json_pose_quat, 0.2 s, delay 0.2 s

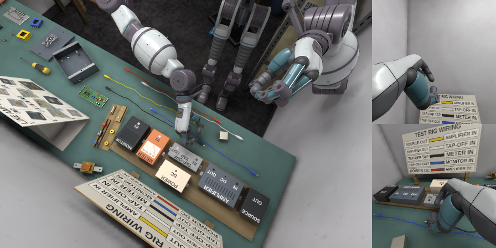R 695 -23 886, 19 60 -77, 97 -25 4, 14, tips 24 33 133, 26 80 136, 8 54 93. L 688 70 1310, 68 -51 -52, -69 -21 -69, 5, tips 24 -40 133, 27 -77 135, 8 -54 93. Base. Camera 908 -16 1650, -32 -9 -94, -33 94 3
{"right": {"position": [0.695, -0.023, 0.886], "rotation": [0.188, -0.741, -0.581, -0.278], "gripper": 0.014, "thumb": [0.024, 0.033, 0.133], "index": [0.026, 0.080, 0.136], "middle": [0.008, 0.054, 0.093]}, "left": {"position": [0.688, 0.070, 1.310], "rotation": [0.075, -0.609, 0.625, -0.483], "gripper": 0.005, "thumb": [0.024, -0.040, 0.133], "index": [0.027, -0.077, 0.135], "middle": [0.008, -0.054, 0.093]}, "base": [0.000, 0.000, 0.000]}

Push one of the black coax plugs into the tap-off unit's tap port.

{"right": {"position": [0.684, -0.036, 0.842], "rotation": [0.179, -0.733, -0.616, -0.226], "gripper": 0.010, "thumb": [0.024, 0.034, 0.134], "index": [0.027, 0.076, 0.135]}, "left": {"rotation": [0.075, -0.609, 0.624, -0.484], "thumb": [0.024, -0.039, 0.134], "index": [0.026, -0.077, 0.135], "middle": [0.009, -0.054, 0.093]}}
